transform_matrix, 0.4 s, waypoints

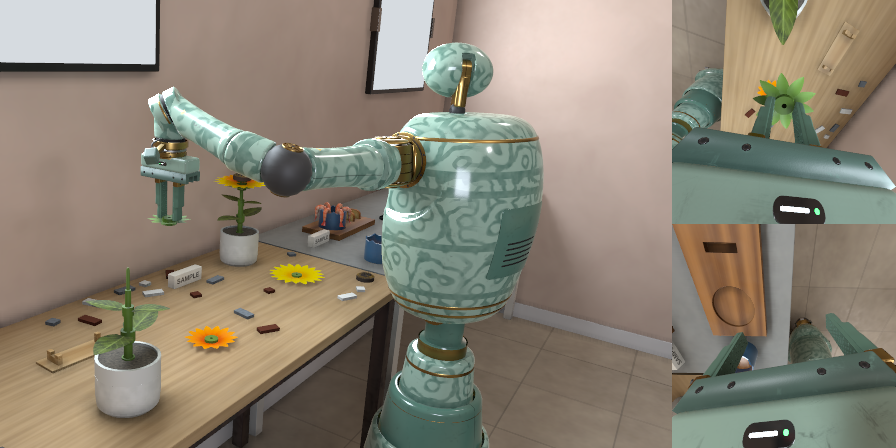R 404 -537 985, 0 0 -100, -87 -49 0, 110. L 300 617 1136, 0 0 -100, 93 36 0, 26. Base. Camera -810 1314 1508, 65 -71 -28, -71 -70 9
right matrix: 0.491 -0.871 -0.001 0.404 -0.871 -0.491 -0.001 -0.537 0.001 0.001 -1.000 0.985; gripper: 0.110
left matrix: -0.355 0.935 0.003 0.300 0.935 0.355 -0.005 0.617 -0.006 0.001 -1.000 1.136; gripper: 0.026
base: 0.000 0.000 0.000

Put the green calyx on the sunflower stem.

right matrix: 0.491 -0.871 -0.001 0.405 -0.871 -0.491 -0.002 -0.537 0.001 0.001 -1.000 0.986
left matrix: -0.619 0.786 -0.008 0.219 0.786 0.619 0.006 0.737 0.009 -0.002 -1.000 1.128; gripper: 0.020
